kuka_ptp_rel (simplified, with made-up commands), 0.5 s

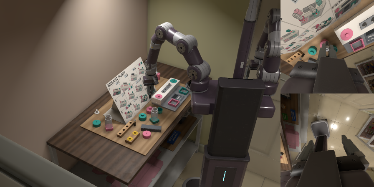R joints 3 -2 28 132 0 22 -3, 288 -198 1140, 0 0 -100, 0 -100 0, 94. L joints 51 37 30 98 -1 14 -33, 284 471 993, 0 1 -100, 30 -95 -1, 13. Torso joints 891. Base. Camera -1484 383 2250, 81 7 -58, 9 -100 0

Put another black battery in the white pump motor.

L: PTP_REL {A1 -16.92, A2 1.96, A3 -2.99, A4 -4.70, A5 0.85, A6 5.86, A7 9.05}
L: GRIP(9.0)
